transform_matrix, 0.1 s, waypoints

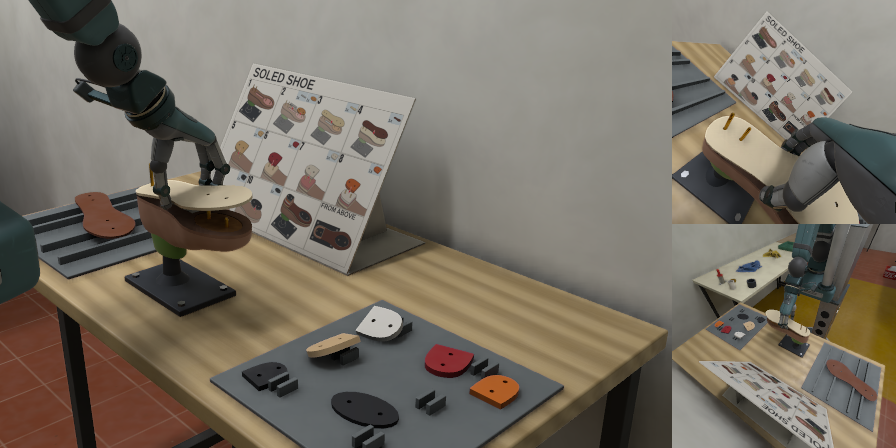R 3 458 942, -5 -2 -100, -2 100 -2, 45, tips 17 15 124, 22 75 126, 4 75 125. Base. Camera 891 -72 1306, -69 62 -37, 67 74 0
matrix: -0.999 -0.021 -0.046 0.003 -0.020 0.999 -0.025 0.458 0.046 -0.024 -0.999 0.942; gripper: 0.045; thumb: 0.017 0.015 0.124; index: 0.022 0.075 0.126; middle: 0.004 0.075 0.125
base: 0.000 0.000 0.000

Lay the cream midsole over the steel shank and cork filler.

matrix: -0.999 -0.022 -0.046 0.001 -0.022 1.000 -0.007 0.458 0.046 -0.006 -0.999 0.936; gripper: 0.029; thumb: 0.014 0.026 0.123; index: 0.021 0.066 0.124
